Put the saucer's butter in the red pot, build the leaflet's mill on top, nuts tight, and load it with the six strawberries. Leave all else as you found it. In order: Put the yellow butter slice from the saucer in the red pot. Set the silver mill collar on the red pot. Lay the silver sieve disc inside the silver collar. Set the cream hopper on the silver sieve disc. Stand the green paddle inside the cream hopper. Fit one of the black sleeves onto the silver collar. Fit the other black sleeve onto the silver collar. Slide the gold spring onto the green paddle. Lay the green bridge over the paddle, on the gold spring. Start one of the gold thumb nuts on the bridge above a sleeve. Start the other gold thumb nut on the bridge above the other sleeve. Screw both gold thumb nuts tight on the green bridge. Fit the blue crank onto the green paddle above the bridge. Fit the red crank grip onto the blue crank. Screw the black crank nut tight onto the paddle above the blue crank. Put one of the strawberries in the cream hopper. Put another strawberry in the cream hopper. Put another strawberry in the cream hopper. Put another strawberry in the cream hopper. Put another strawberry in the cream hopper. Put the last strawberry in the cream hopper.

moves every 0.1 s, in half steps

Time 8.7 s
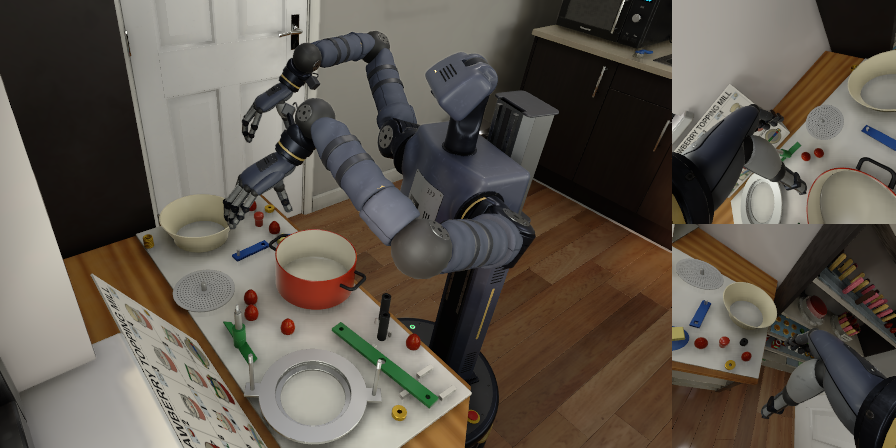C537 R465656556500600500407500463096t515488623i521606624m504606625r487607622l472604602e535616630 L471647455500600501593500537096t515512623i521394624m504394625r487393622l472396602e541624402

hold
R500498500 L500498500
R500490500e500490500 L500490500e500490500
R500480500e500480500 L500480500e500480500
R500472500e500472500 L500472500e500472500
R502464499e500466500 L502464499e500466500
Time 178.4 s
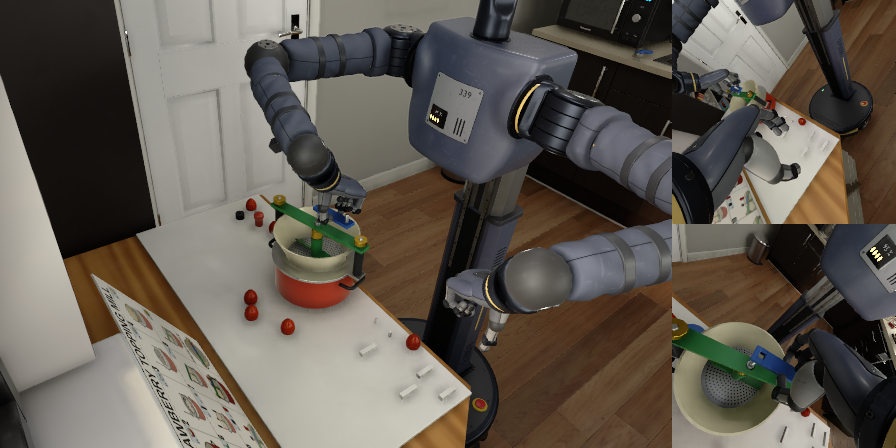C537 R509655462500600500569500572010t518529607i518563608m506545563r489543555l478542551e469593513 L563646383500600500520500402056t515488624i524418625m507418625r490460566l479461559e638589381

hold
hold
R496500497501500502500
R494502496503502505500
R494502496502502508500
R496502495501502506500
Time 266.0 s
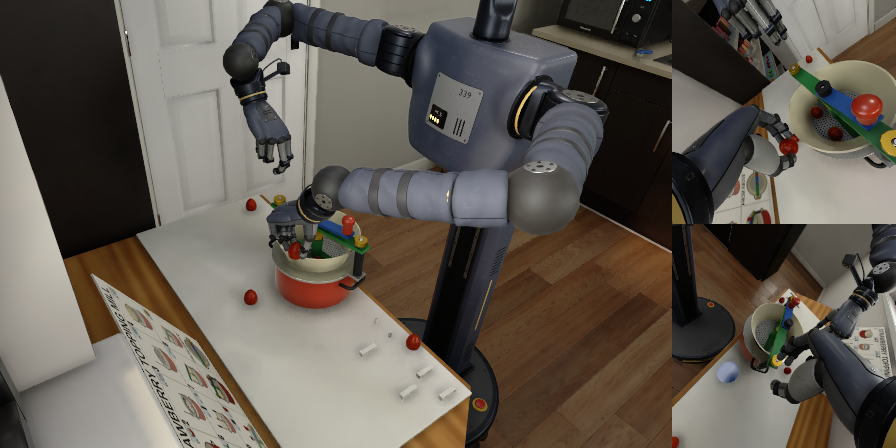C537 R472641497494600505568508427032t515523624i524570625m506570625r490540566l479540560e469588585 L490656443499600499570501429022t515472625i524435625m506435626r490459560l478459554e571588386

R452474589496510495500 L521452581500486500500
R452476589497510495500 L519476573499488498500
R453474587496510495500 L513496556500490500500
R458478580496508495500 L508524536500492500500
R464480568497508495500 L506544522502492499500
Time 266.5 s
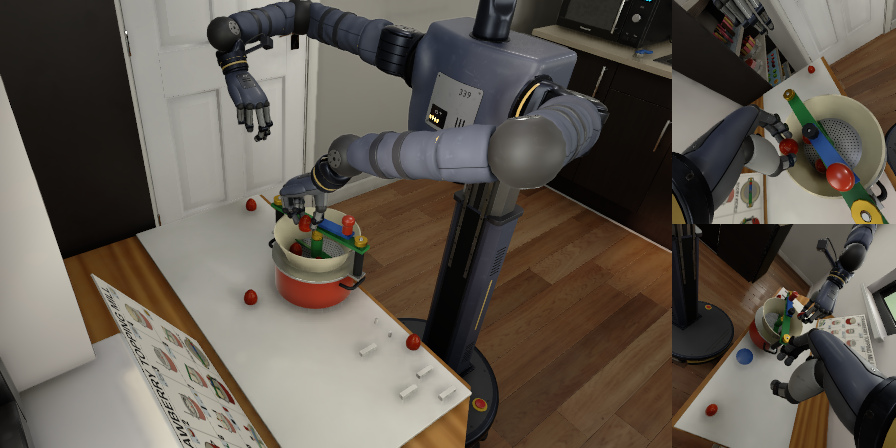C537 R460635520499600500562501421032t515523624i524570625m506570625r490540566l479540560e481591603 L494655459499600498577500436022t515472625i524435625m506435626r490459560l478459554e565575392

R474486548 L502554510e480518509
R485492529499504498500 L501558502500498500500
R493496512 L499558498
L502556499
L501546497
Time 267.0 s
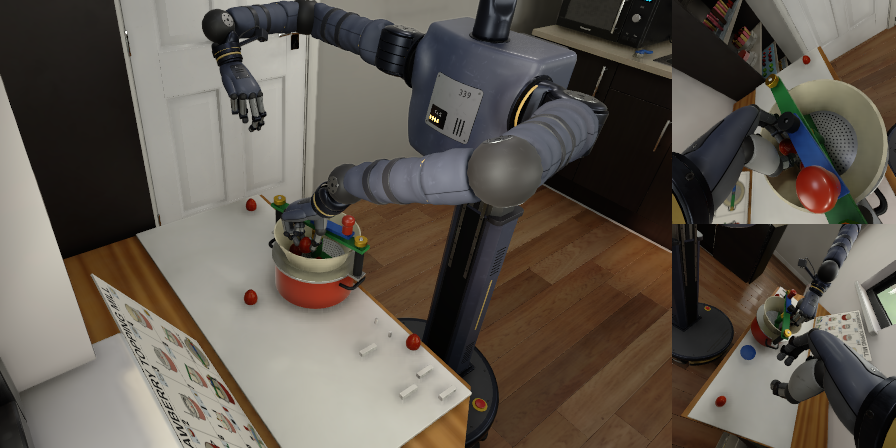C537 R457633526500600499560499420032t515523624i524570625m506570625r490540566l479540560e485591607 L494670460499600499578500437022t515472625i524435625m506435626r490459560l478459554e560583393

L499532498
L500516500
hold
R501500502
hold
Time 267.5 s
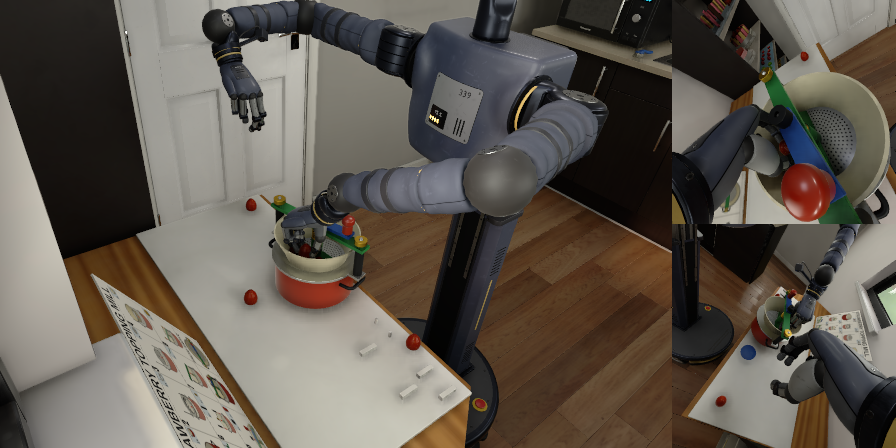C537 R457633526500600500560500420032t515523624i524570625m506570625r490540566l479540560e484591607 L494674460499600499578500437022t515472625i524435625m506435626r490459560l478459554e560586393

hold
hold
R499510507499500503500t500492500i500508500m500509500 L500502500t500496499i500502499m500502499
R497524517496500506500 Lt501500500i500501500m500501500
R495548531494500510500 Lt500502500i500498500m500498500
R495570540489500514500 Lt500503500i500497500m500497500
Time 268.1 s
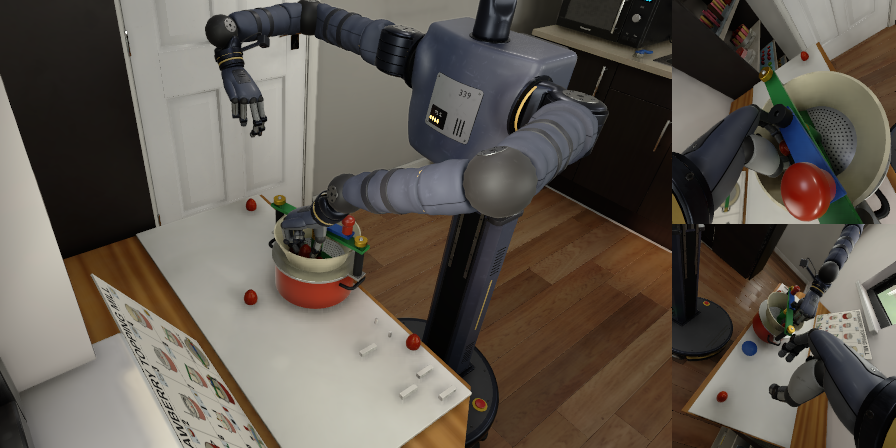C537 R456639529496600497560500420047t515516624i524578625m506578625r490540566l479540560e488593610 L494674460499600499578500437024t516473625i524434626m506434626r490459560l478459554e560587393

R496588542486500518500 L500496500t500504500i500496500m500496500
R497598539485500520500 L500492500t500507500i500492500m500493500r500500502l500500501
R498604532485500520500e539508526 L502484499t500510500i500490500m500490500l500500502
R499606525485500520500e528510518 L502472499t500508500e503474501
R498606519485500520500 L500450500r500500502l500500502e507458501
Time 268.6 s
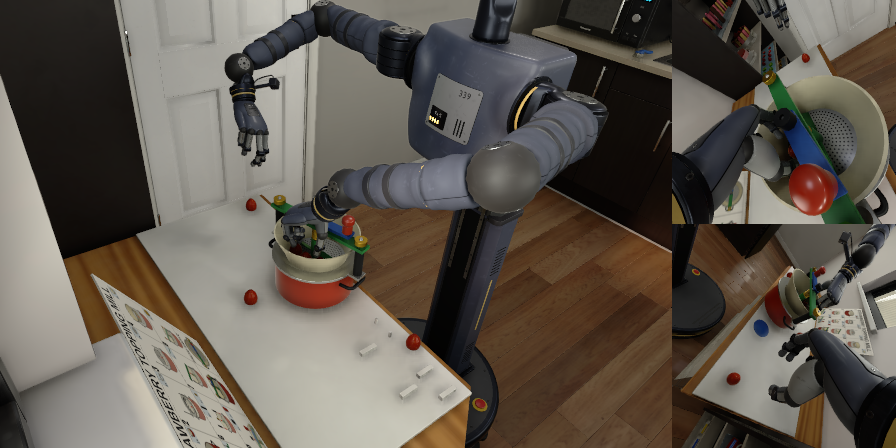C537 R454666538479596484560500420048t515515624i524578625m506579625r490540566l479540560e498595618 L494670460499600499578500437045t515483625i524423625m506423626r490459562l478459556e560584393

R498606514483500521500 L500428500t500501500i499499500r500500502e513448500
R503604512485500520500 L504416498499506503500r500500502l500500502e524444495
R503590507488500517500 L511410495495514504500r500500502
R502564504493500512500 L523418487493522508500r500500502
R501540502495500509500 L538434477493528508500l501501501
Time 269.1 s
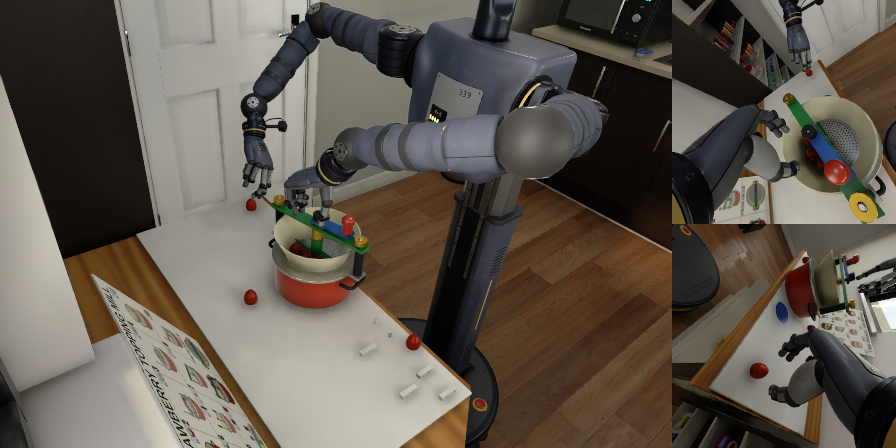C537 R454690541464589473559499419048t515515624i524578625m506579625r490540566l479540560e495596616 L496649458495600496571501430048t515484625i523422625m506422626r490459565l478459558e568570391

R500516500 L557456466494530510500r500501501
R502504499 L574474456493530512500r500501501
L585496451494530512500l500501501e598522455
R502498499 L590514446495528509500e606534458
L590528446495526509500e610544465
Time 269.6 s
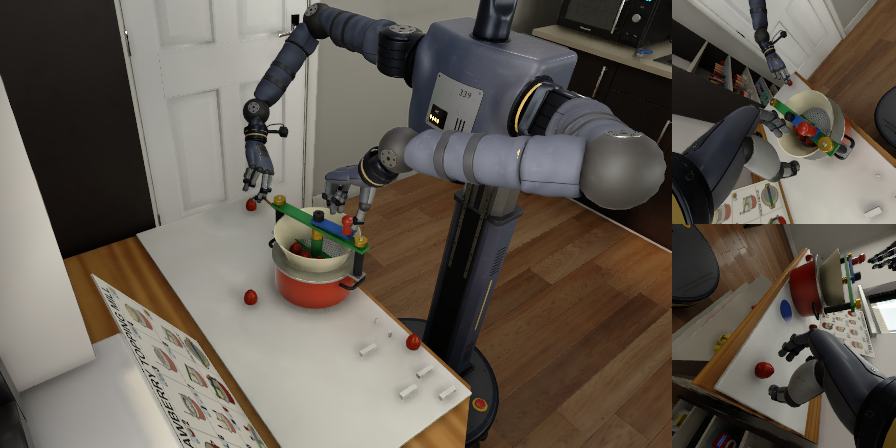C537 R454693541462588472559500419048t515515624i524578625m506579625r490540566l479540560e494596615 L515643447483598493549502413048t515484625i523422625m506422626r490460566l478461559e593574380

L587536445495526509500e612548475
L586542448495528509500l501500500e612552484
L582548450494528512500e607550496
L577558452494528512500
L572566457497530512500
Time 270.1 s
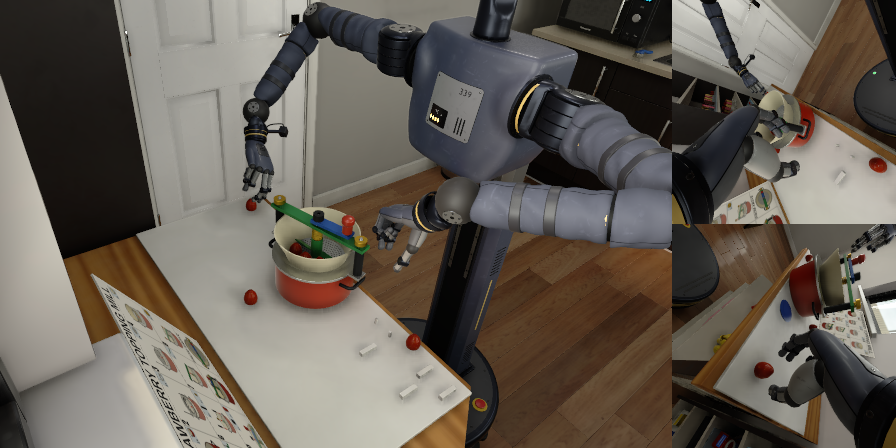C537 R454692541462588472559500420048t515515624i524578625m506579625r490540566l479540560e494596615 L538655433470595494526502404048t515484625i523422625m506422626r490460566l479461559e623588377

L563574461497532512500
L554584465495532513500
L543592470497532512500
L534596477497530512500
L524592484497526512500
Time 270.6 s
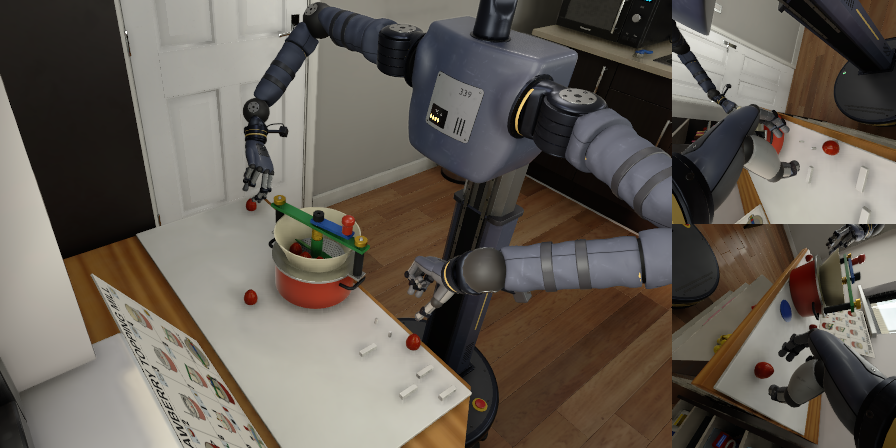C537 R454692541462588472559500419048t515515624i524578625m506579625r490540566l479540560e494596615 L551678424458591502498501400048t515484625i523422625m506422626r490460566l479461559e635598380

L514582491499522512500e476528496
L506560495499516507500e473520495
L501536497500510504500e480512496
L500516500e490506498
Le497500499
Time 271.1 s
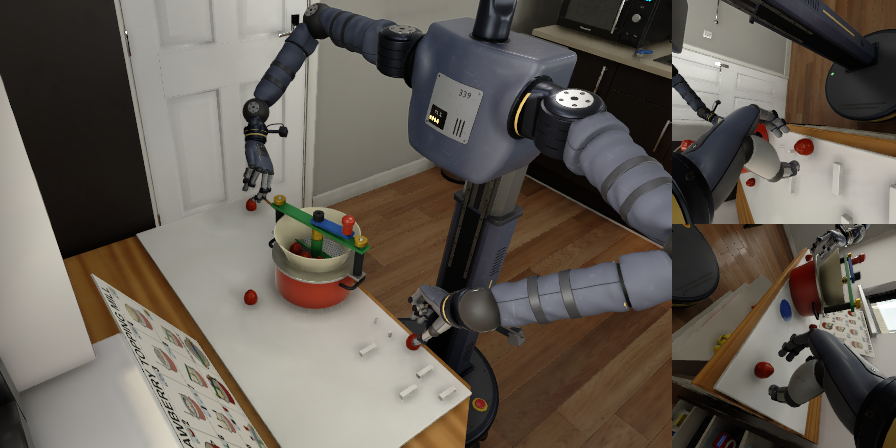C537 R454693541462588472559500419048t515515624i524578625m506579625r490540566l479540560e494596615 L553693423453588508485501401048t515484625i523422625m506422626r490460566l479461559e630603379

hold
hold
L500500500
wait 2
R500506500t500506500i500495500m500495500
R500516500
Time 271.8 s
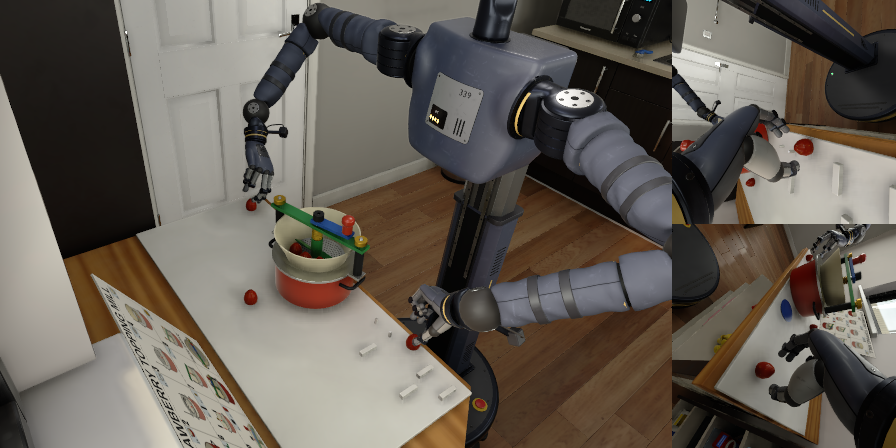C537 R454693541462588472559500419043t515518624i524576625m506576625r490540566l479540560e494596615 L553693423453588508485500401048t515484625i523422625m506422626r490460566l479461559e630603379

R500528500i500495500m500495500
R498534501t500504500i500495500m500495500
R498530501t500504500i500495500m500495500
R500520500i500495500m500495500
R502510499t500504500i500495500m500495500
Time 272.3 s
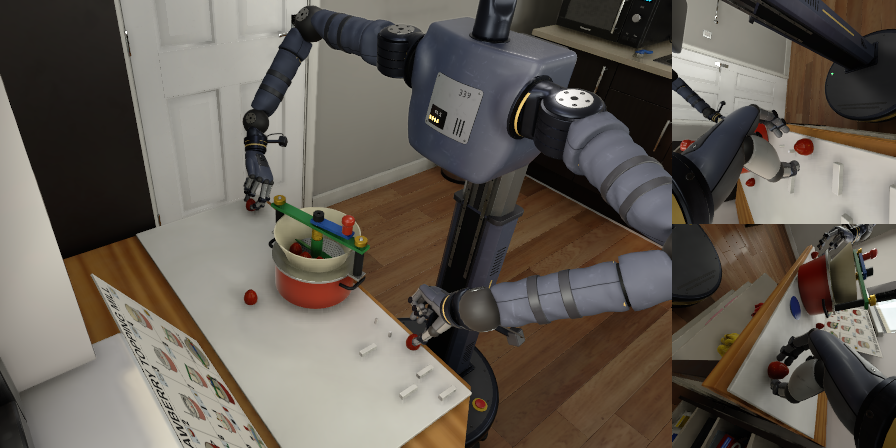C537 R453700541462588472559500420029t515524624i524568625m506569625r490540566l479540560e489597611 L553693423453588508485500401048t515484625i523422625m506422626r490460566l479461559e630603379

Rt500504500i500495500m500495500
Rt500504500i500495500m500495500
Rt500499500i500499500m500495500
Rm500495500
R500498500t500502500i500498500m501500500
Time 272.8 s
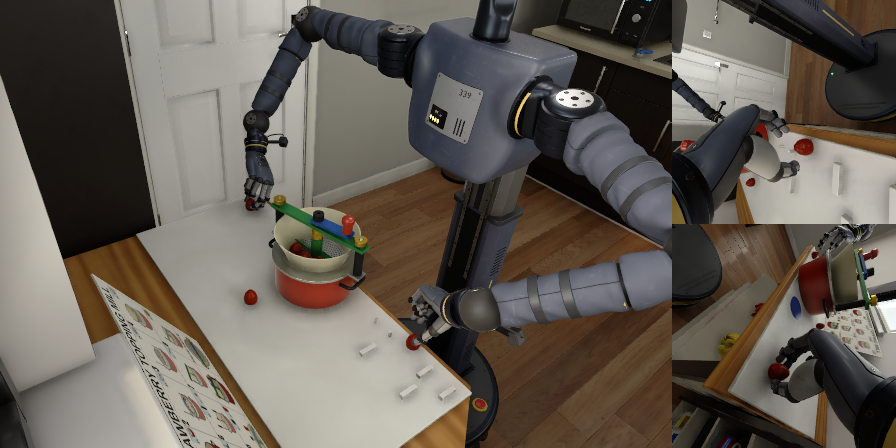C537 R454701541462588472559500419025t515524625i524565626m506562626r490540566l479540560e489597611 L553693423453588508485500401048t515484625i523422625m506422626r490460566l479461559e630603379

R500488500500498500500t500508498i500496499m500499499r500500499l500500499
R501472497500496500500m500500499r500500497l500500498
R510452489501492502500t500507499m500498499l500500497
R519434475502486504500t501505499m500497499r500500497
R533428458503480505500i499496499r500501498l501500498
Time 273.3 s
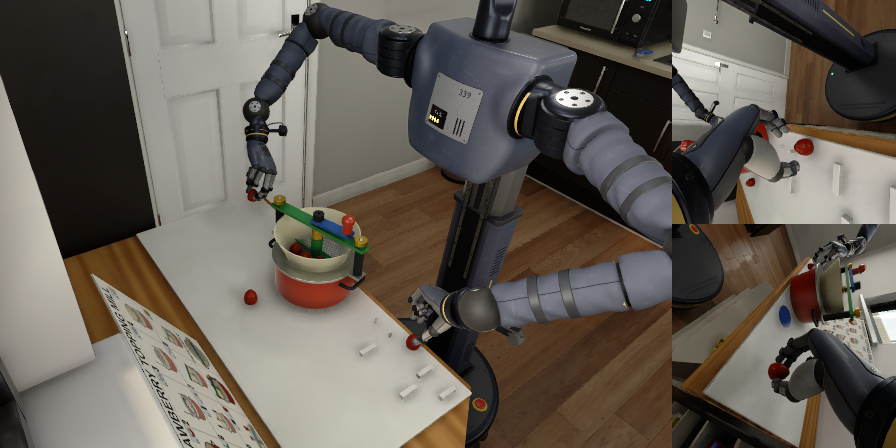C537 R456689537463588470566502425023t515526624i524564625m506563625r490540563l478540557e494596615 L553693423453588508485500401048t515484625i523422625m506422626r490460566l479461559e630603379

R544428444501478506500r500501498l501501498
R550434434500478504500
R555442429502480504500
R555448425502480504500t501507499r500500499l500500499
R557450424500480504500
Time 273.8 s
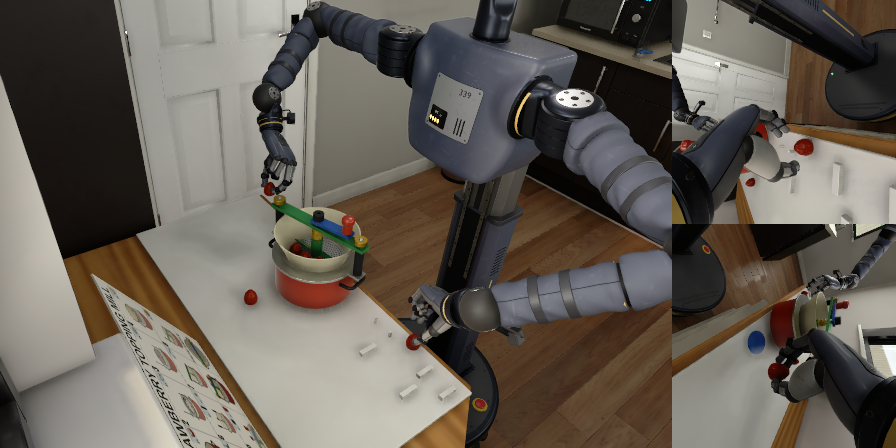C537 R471672518465587464579506439022t515526624i524564625m506563625r490541561l479540555e494595615 L553693423454588508485500401048t515484625i523422625m506422626r490460566l479461559e630603379

R559452423500480504500
R561454422500480504500
R561456422500480504500r499501499
R560456421501480502500e446506444
R560458421501480502500l500500499e440506429
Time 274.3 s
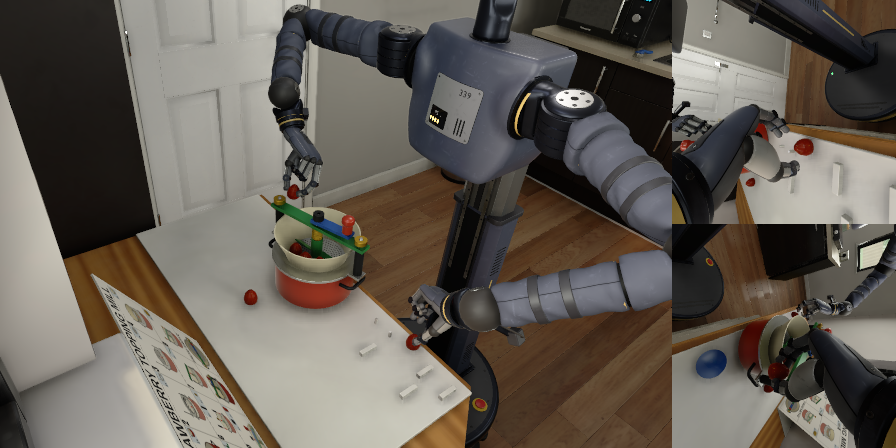C537 R488660497470586458589510455022t515526624i524564625m506563625r490542560l479540554e481596603 L553693423453588507485500401048t515484625i523422625m506422626r490460566l479461559e630603379

R561464422500480504500
R554474428500480504500
R547490440500480504500
R529510459500484504500
R515528480499490503500
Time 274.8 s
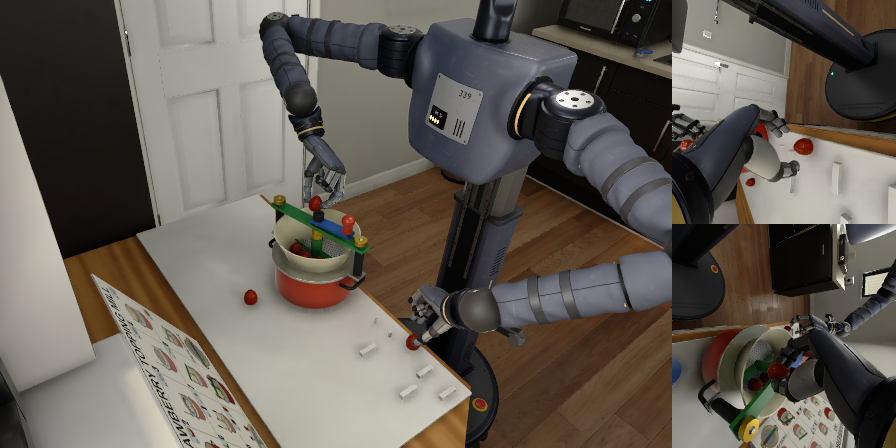C537 R500658481473585454595514471022t515526624i524564625m506563625r490542560l478540554e468596583 L553693423453588508485500401048t515484625i523422625m506422626r490460566l479461559e630603379

R505544491
R498554496
R496558497500498500500
R496556495e496518487
R497546495e495510485
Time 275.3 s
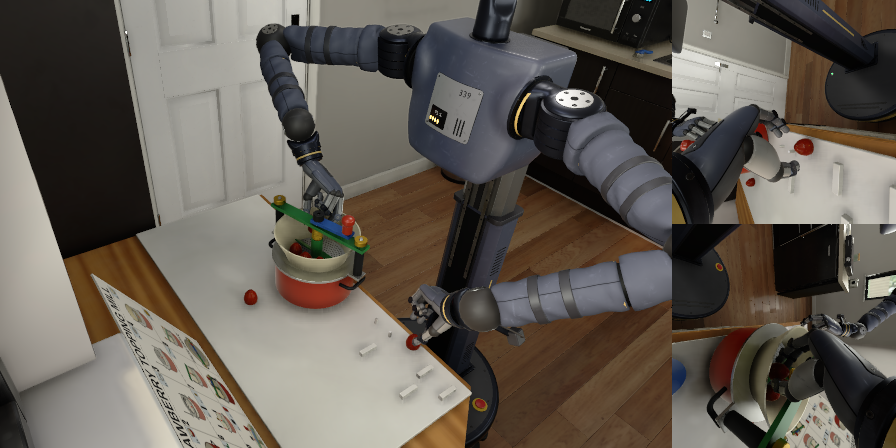C537 R499672479474585453595514472022t515526624i524564625m506563625r490542560l478540554e467602578 L553693423453588508485500401048t515484625i523422625m506422626r490460566l479461559e630603379

R498532496e497508488
R500516500e500510496
R501504502e501504502
hold
R500500500
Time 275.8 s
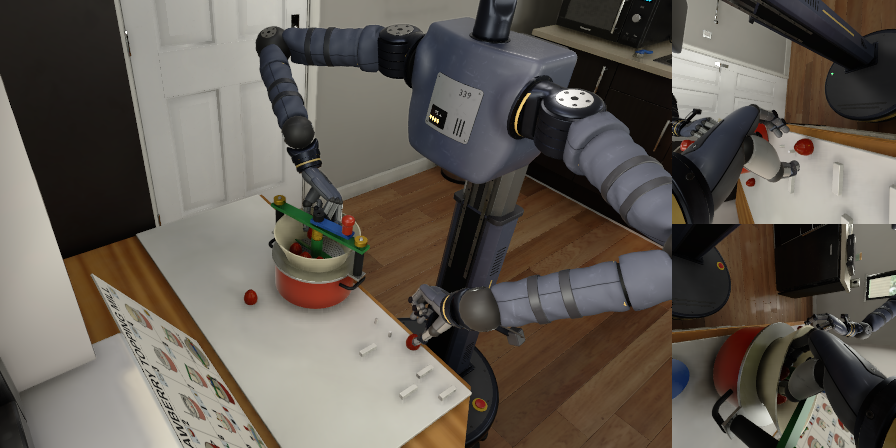C537 R499675479474584453595514472022t515526624i524564625m506563625r490542560l478540554e466603577 L553693423453588508485500401048t515484625i523422625m506422626r490460566l479461559e630603379

Rt501505499i499497499 L500502500t500495500i500504500m500505500
Rt500502500i500499500m500499500 L500508500t500494500i500505500m500506500
R500502500t500499500i500501500m500501500 L499514498i500505500m500506500
R500500500t500498500i500502500m500502500 L498526496t500495500i500505500m500506500
Rt500497500i500504500m500504500 L499534498t500495500i500505500m500506500
